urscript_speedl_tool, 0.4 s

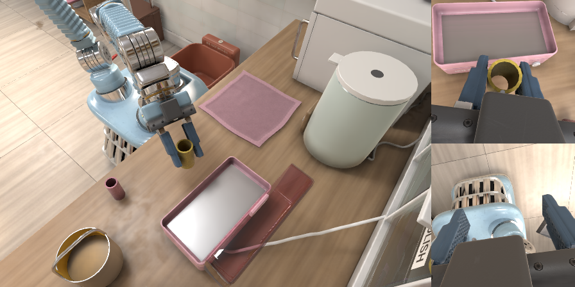R -768 518 724, 0 100 0, -77 0 64, 94. L -56 456 294, 39 65 -66, -86 0 -51, 37. Camera 577, 0 81 58, 100 0 0

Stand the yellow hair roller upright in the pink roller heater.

speedl(in_tool([0.000, -0.001, 0.000, 0.00, 0.00, 0.00]), a=5) # right
rq_move(0) # right
speedl(in_tool([0.105, -0.027, 0.144, 0.22, -0.01, -0.15]), a=5) # left
rq_move(160) # left
